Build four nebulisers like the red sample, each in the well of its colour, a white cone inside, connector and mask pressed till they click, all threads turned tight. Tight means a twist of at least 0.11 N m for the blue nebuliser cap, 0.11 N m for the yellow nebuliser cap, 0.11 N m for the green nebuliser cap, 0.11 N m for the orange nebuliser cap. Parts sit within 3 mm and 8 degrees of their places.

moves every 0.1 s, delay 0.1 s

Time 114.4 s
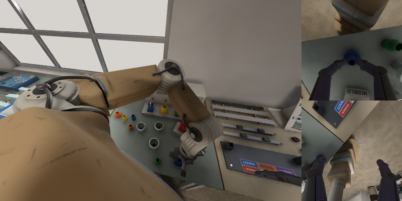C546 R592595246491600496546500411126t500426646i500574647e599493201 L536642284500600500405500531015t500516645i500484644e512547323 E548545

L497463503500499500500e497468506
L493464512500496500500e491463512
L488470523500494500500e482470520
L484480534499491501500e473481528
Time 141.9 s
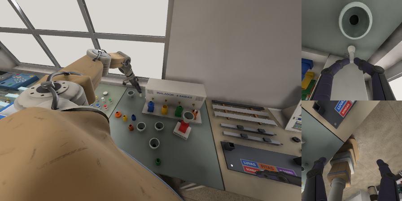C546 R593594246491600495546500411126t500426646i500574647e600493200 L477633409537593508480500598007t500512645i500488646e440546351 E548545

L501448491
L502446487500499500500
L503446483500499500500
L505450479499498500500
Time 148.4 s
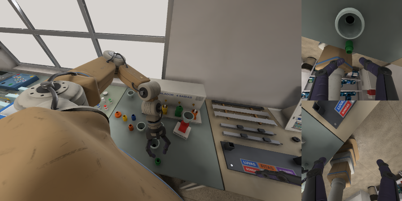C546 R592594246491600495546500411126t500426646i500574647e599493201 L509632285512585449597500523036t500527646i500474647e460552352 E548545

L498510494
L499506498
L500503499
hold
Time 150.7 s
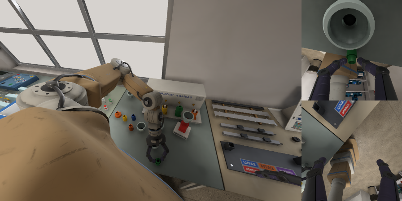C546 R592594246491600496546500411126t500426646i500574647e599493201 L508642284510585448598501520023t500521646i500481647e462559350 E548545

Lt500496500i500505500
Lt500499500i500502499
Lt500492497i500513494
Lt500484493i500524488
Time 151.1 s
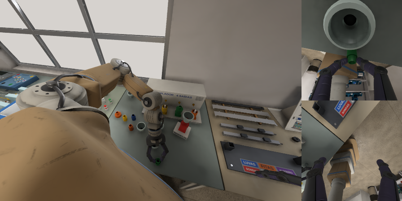C546 R592594246491600496546500411126t500426646i500574647e599493201 L508642284510585448598501520018t500519646i500484646e462559350 E548545

Lt500479490i500530484
L500497499i500528486
L500491499i500528486
L500483499
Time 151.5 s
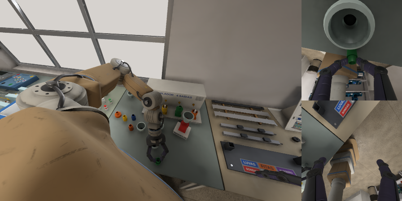C546 R592594246491600495546500411126t500426646i500574647e599493201 L508641284510585448598500520015t500518645i500485645e462558350 E548545

L500470500500499500500
L502460504500497500500t500486494i500521491e496474505
L507463514500491500500t500489496i500517494e489473505
L512471525500484500500t500486495i500520492
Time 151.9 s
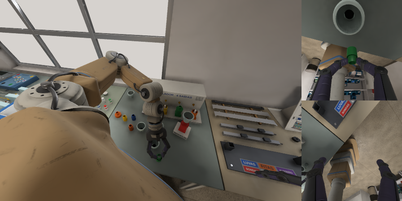C546 R592594246491600496546500411126t500426646i500574647e599493201 L510627287514585449596500526016t500518645i500485646e459549353 E548545

L518480534500478500500t500484493i500523489
L521486540500475500500t500490496i500515494
L522488542500474500500t500492497i500513495
L522488543500472500500
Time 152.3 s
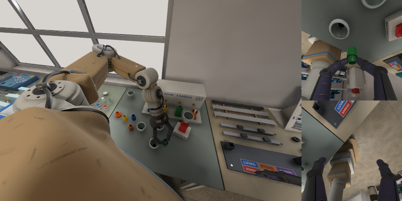C546 R593594246491600495546500411126t500426646i500574647e599493201 L519620305531585457581500559016t500518645i500485646e449544353 E548545

L522489542501472500500t500491497
L523489542501473500500
L524488542500473500500
L523488541501473500500t500489496i500514495e505492501
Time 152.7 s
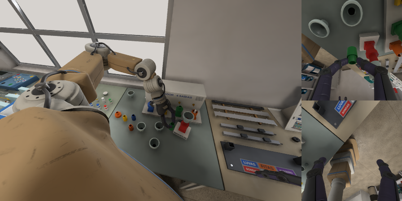C546 R593594246491600496546500411126t500426646i500574647e599493201 L529616324545585473551501586017t500519646i500485646e446543353 E548545

L523488542501472500500t500488496i500515494
L523488541501472500500t500487495i500517493
L524488540501472500500t500486495i500519492
L523489540501473500500t500485493i500522490
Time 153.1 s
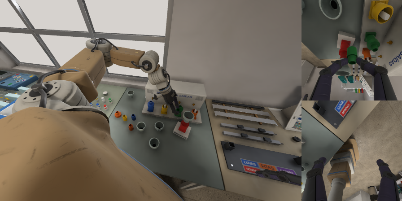C546 R592594246492600496546500411126t500426646i500574647e599492200 L540610344552585494510501599016t500518646i500485646e450539353 E548545

L520492535501477500500t500483492i500525488
L517495529501480500500t500481491i500527486
L511502516501488499500t500480491i500529485
L505507507501494499500
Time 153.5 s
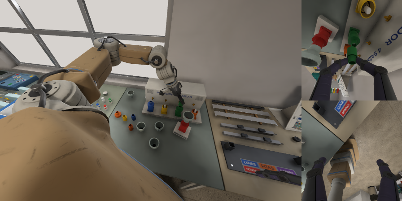C546 R592594246491600495546500411126t500426646i500574647e599492200 L547609357552585509482500598015t500517645i500485646e457539353 E548545

L501507502
L500505499
hold
hold
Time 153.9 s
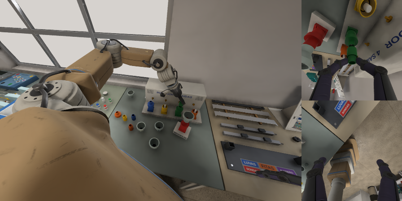C546 R592594246491600496546500411126t500426646i500574647e599492200 L547612358552585510480500598015t500517645i500485646e458541353 E548545

hold
hold
L499502498
L499505498
L499506499
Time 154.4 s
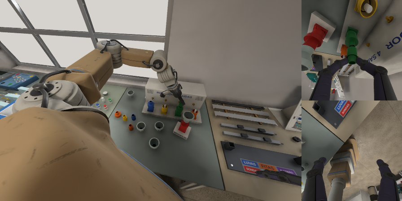C546 R592594246491600496546500411126t500426646i500574647e599492200 L547613358552585510480500598015t500517645i500485646e458541353 E548545

L499507499
L499508498
L499509498
L500509498
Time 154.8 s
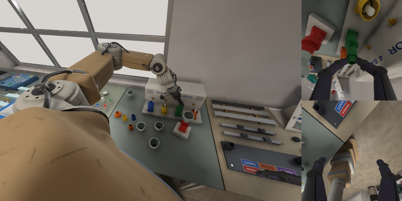C546 R592594246491600496546500411126t500426646i500574647e599492200 L547617357552585510480500598015t500517645i500485646e458544353 E548545

L499509499
L498512499
L499512499e505503499
L498513499
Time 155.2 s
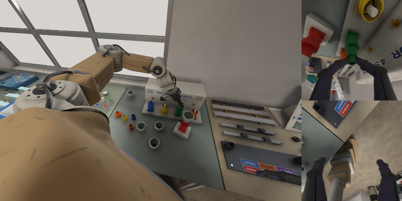C546 R593594246491600496546500411126t500426646i500574647e599493201 L548620358553584511480500598015t500517645i500486645e458545353 E548545

L498515499
hold
L498510500
hold
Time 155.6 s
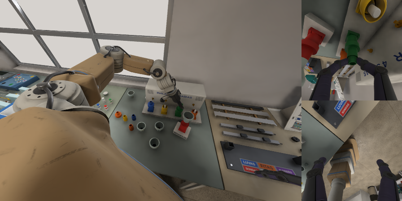C546 R593595247491600496546500411126t500426646i500574647e600493202 L548622358553584510480500598015t500518645i500486644e459546354 E548545

hold
L497504499
L497499499t500485494i500521491
L499498499t500495498i500508497
L499498499t500501500i500499500
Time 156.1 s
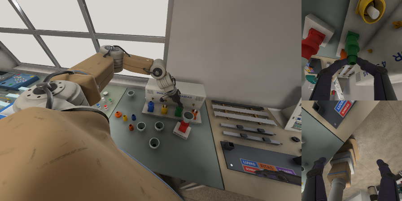C546 R593595246491600495546500411126t500426646i500574647e599493201 L547622358552585510480500598015t500518645i500486645e458545353 E548545

Lt500503500i500497500
Lt500503500i500497500
hold
hold
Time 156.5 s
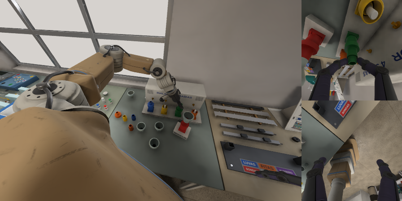C546 R592594246491600496546500411126t500426646i500574647e599493201 L547622358552585510480500598022t500521645i500483645e458545353 E548545

hold
Rt500505500i500494500 L500497498
R499500499t500512500i500488500 L500491498i500499500
R497501499t500512500i500489500e504506502 L497484499i500497501
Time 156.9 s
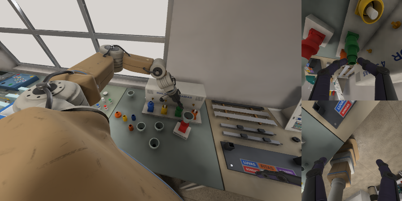C546 R592595246491600495546500411120t500431646i500568647e599493201 L547620357552585511480500598023t500522645i500482645e458545353 E548545

R495503500t500510500i500489500e506509504 L489476501500500501500t500501500i500496501
R494506501t500507500i500489500e506509506 L479471503500500502500t500502501i500496501
R492508502501499499500t500505500i500489500e506512508 L467473504499500503500
R489510503t500505500i500489500e506514509 L457478507499500504500
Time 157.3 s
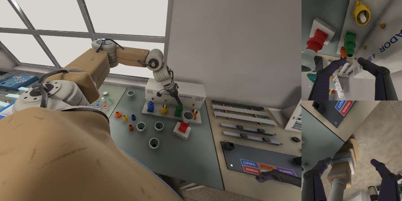C546 R590597247492600496546500411095t500443647i500554647e602497202 L538610359550586510480500598029t500524646i500478646e450539353 E548545

R487512504t500506500i500489500e504513513 L453480508499500505500
R486514505501500499500t500507500i500489500e500511516 L452480508499500505500
R486515505501499498500t500508500i500489500e498510517 L453481508499500505500
R486515504t500508500i500489500 L457483507499500505500
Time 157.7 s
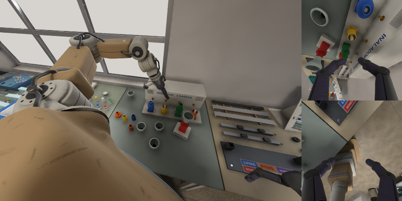C546 R584604250494600496547500412074t500451647i500541647e602501208 L518602363545589509480500598030t500524646i500477646e434535350 E548545

R485515505501499499500t500508500i500488500 L467487505499500504500
R485515505t500508500i500489500 L480492502
R485515505501500499500t500507500i500494500 L490495500
R486515505501500498500t500511500i500495500 L497497499500500501500
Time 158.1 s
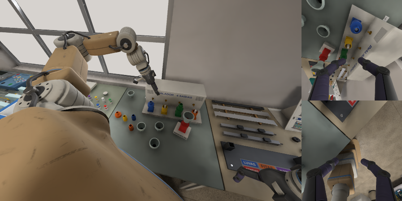C546 R578611253495600497548500412052t500460647i500529647e601506216 L508598365542590509480500598030t500524646i500477646e427534348 E548545

R485515505501499499500t500512500
R485515505502499499500t500505499i500491498
R485515505t500516495i500474490
R485515505501499499500t500503500i500501500
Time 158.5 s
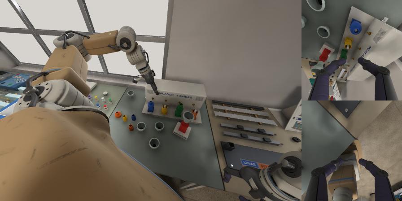C546 R571618255497600498549500413030t500472645i500519645e598511223 L508598365541591509480500598030t500524646i500477646e427534348 E548545

R486515505501499499500
R486514505501499499500
R488512504501500499500
R489511503501500499500
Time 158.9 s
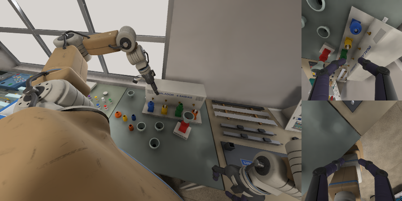C546 R566625258499600499550500413036t500473646i500525647e594516230 L508598365541591509480500598030t500524646i500477646e427534348 E548545

R492508502
R493506501
R495504501
R497502500501499499500
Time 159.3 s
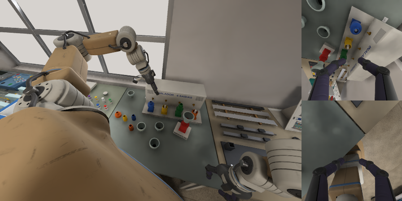C546 R563628259500600499550500413036t500473646i500526647e592519233 L508598365541591509480500598030t500524646i500477646e427534348 E548545

hold
R500499498500500500500
hold
R500499499
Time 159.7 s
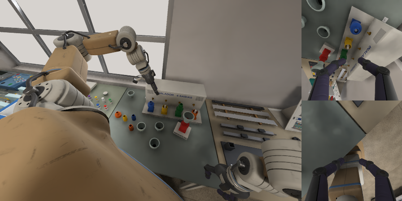C546 R563628259500600500550500414036t500473646i500526647e591520233 L508598365541591509480500598030t500524646i500477646e427534348 E548545

hold
L500499498
R499498498
R499498497
R500498497
hold
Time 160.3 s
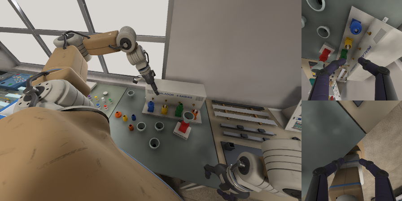C546 R562628259500600500550500414036t500473646i500526647e591519233 L508598364541591509480500598030t500524646i500477646e427534348 E548545

hold
hold
B500501503
B498503512
B496506525
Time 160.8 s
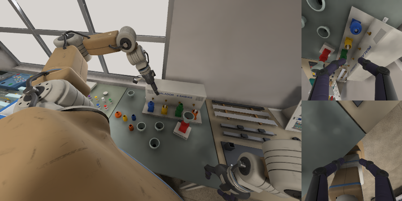C546 R562628259500600500550500414036t500473646i500526647e591519234 L508598364541591509480500598030t500524646i500477646e426534347 E548545

B494509538
B491513550
B490515559
B489517568
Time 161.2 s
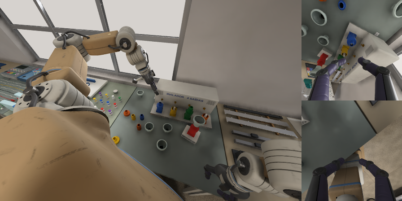C546 R562628259500600500550500414036t500473646i500526647e589519236 L507598365541591509480500598030t500524646i500477646e422534346 E548545

B488517571
B487518573
B487518575
B487518574
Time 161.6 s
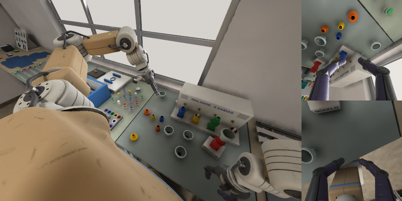C546 R562628259500600500550500414036t500473646i500526647e590519236 L508598364541591509480500598030t500524646i500477646e422534346 E548545

B488517568
B490515559
B492512549
B493509538
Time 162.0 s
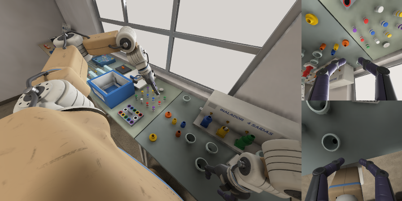C546 R563628259500600500550500414036t500473646i500526647e592519234 L508598364541591508480500598030t500524646i500477646e426534346 E548545

B495507527
B498504513
B500502508
B502503514
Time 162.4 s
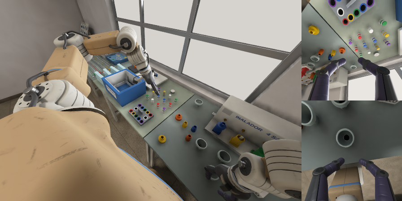C546 R563628259500600500550500414036t500473646i500526647e592519233 L509598364541591509480500598030t500524646i500477646e428534348 E548545

B505506527
B507510539
B508513551
B508515560
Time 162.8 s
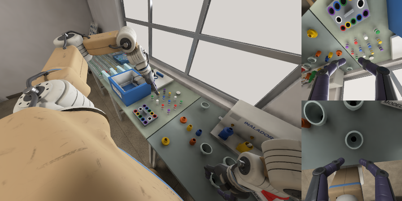C546 R562628260500600500550500414036t500473646i500526647e590519237 L508598365541591509480500598030t500524646i500477646e424534347 E548545

B509517568
B510519572
B510519574
B510519575
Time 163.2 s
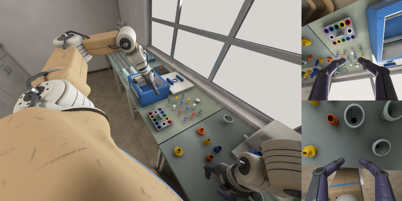C546 R562628259500600500550500414036t500473646i500526647e591519237 L508598365541591509480500598030t500524646i500477646e423534347 E548545

B510518572
B509517566
B508515558
B507513550
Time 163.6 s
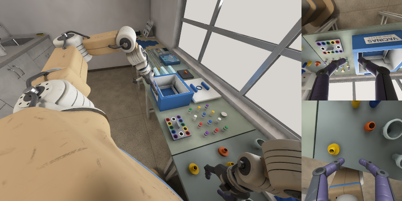C546 R562628259500600500550500414036t500473646i500526647e591519235 L508598364541591508480500598030t500524646i500477646e425534347 E548545

B506510539
B504506526
B502503512
hold
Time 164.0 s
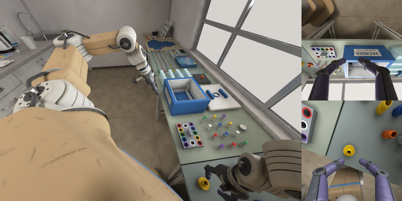C546 R563628259500600500550500414036t500473646i500526647e592519232 L508598364541591508480500598030t500524646i500477646e428534347 E548545

hold
hold
hold
E498500
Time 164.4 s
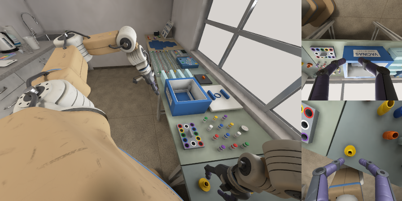C546 R562628259500600500550500414036t500473646i500526647e591519233 L508598364541591509480500598030t500524646i500477646e427534348 E548545

E485500
E462500
E433500
E404500
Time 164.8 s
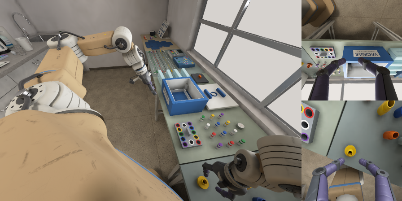C546 R559628265500600500558500418036t500473646i500526647e591519241 L496598365540591512471500596030t500524646i500477646e417534341 E542545

E379500
E359500
E343500
E333500
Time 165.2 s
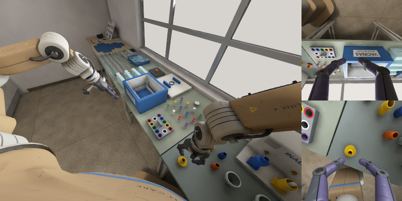C546 R533628289500600500591500458036t500473646i500526647e572519284 L428598344529591531428500569030t500524646i500477646e372534284 E513545

E330500
E335500
E346500
E362500
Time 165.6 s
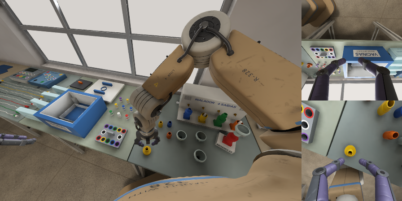C546 R485628296500600500596500529036t500473646i500526647e517519318 L369598267501591542400500503030t500524646i500477646e367534185 E471545

E385500
E412500
E442500
hold
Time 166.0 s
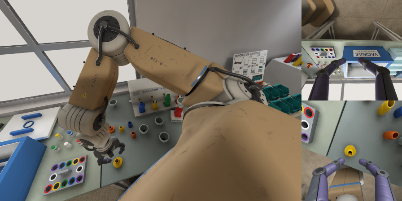C546 R455628280500600500571500571036t500473646i500526647e472519315 L367598201481591538410500456030t500524646i500477646e403534127 E443545

hold
hold
hold
hold
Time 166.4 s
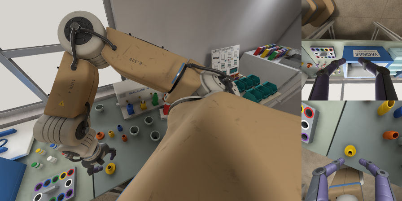C546 R451628277500600500566500575036t500473646i500526647e466519313 L369598192479591536414500450030t500524646i500477646e411534121 E439545

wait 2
R501503500
R501508500500499500500
R500513499
R500516499500499501500
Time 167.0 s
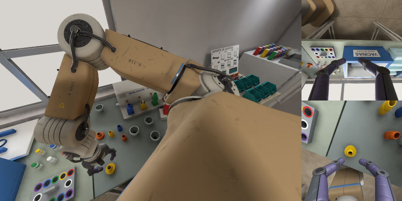C546 R451631277500600500565500576036t500473646i500526647e465522312 L369598192479591536414500450030t500524646i500477646e411534121 E439545

R501515500500499501500
R501511500e497516501
R501507500e499512505
R502504501e500509505
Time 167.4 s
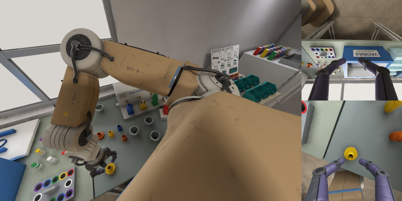C546 R450637276500600500564500577036t500473646i500526647e464529313 L369598192479591536414500450030t500524646i500477646e411535121 E439545

R502501501
hold
hold
R500502499
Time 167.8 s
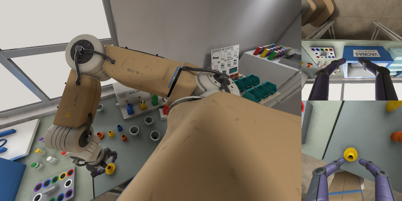C546 R450638277500600500564500577036t500473646i500526647e464529313 L369598192479591536414500450030t500524646i500477646e411534121 E439545

R500507498
R500510498e498515500
R500512499499500500500t500501500i500499500e499519505
R501510501t500507498i500490497e500516503 Le499500502
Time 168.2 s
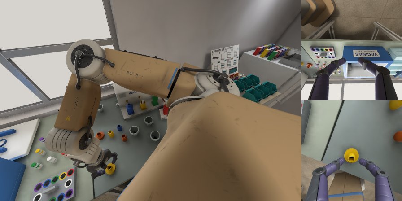C546 R450642276500600500564500577036t500473646i500526647e464535314 L369599192479591536414500450030t500524646i500477646e411534121 E439545

R502507501500500500500t500504500i500496500e500510500
R502503500t500509497i500487496
Rt500499501i500501501
Ri500503501
